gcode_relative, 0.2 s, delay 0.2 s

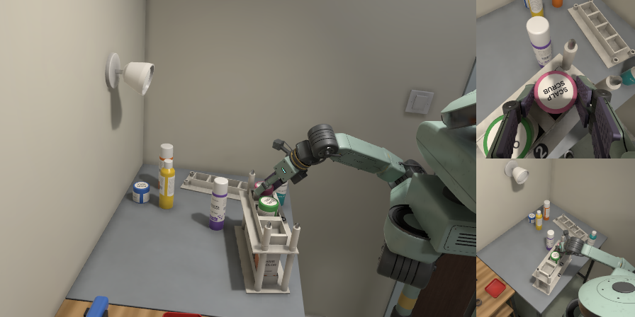R 540 -300 202, 47 -35 -81, -59 -80 0, 56. Base. Camera 657 790 800, -2 -90 -43, -99 -3 11

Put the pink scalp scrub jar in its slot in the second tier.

G91 G1 X0.0 Y0.0 Z0.0 A0.0 B0.0 C0.0 S53.2
